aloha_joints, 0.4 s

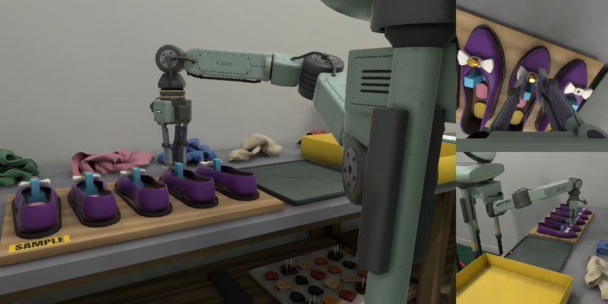R joints 30 112 -87 88 -68 94 42, 742 158 921, 0 -1 -100, 31 -95 1, 21. Torso joints 572. Base. Camera -140 474 1131, 86 -46 -21, -47 -88 1
[0.515, 1.959, -1.513, 1.531, -1.188, 1.644, 0.726, 0.17, 0.572, 0.000, 0.000, 0.000]

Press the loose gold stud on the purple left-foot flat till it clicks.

[0.513, 1.967, -1.507, 1.522, -1.181, 1.652, 0.722, 0.00, 0.572, 0.000, 0.000, 0.000]
